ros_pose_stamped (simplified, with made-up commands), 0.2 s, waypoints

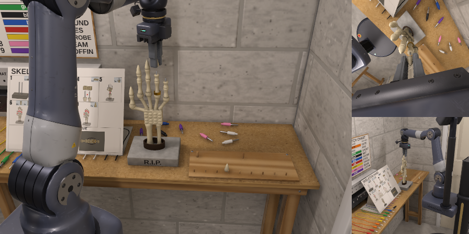R 508 -64 341, 0 0 -100, 98 -19 0, 14. Base. Camera -329 -404 674, 82 28 -50, 31 -95 -1
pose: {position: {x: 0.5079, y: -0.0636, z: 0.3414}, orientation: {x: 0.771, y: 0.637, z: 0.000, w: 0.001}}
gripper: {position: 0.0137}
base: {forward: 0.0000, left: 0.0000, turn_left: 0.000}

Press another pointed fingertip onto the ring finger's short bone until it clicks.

pose: {position: {x: 0.5079, y: -0.0638, z: 0.3310}, orientation: {x: 0.771, y: 0.637, z: 0.000, w: 0.002}}
gripper: {position: 0.0000}
base: {forward: -0.0002, left: -0.0005, turn_left: 0.000}
